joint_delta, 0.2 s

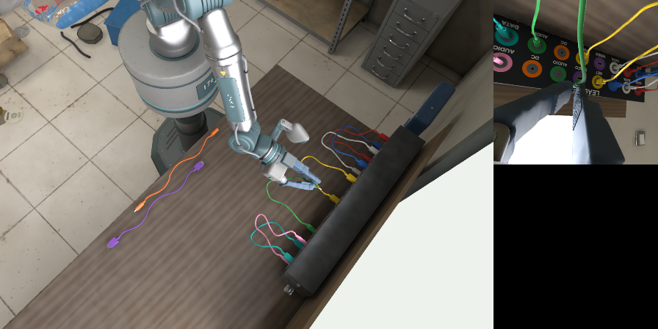R joints 30 43 115 -46 -46 26, 671 -221 148, 89 9 -45, -4 99 13, 7. Torso joints 258. Base. Camera 658 -609 1067, -18 34 -92, 87 50 1

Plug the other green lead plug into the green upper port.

R479528479625519448501 B500500500
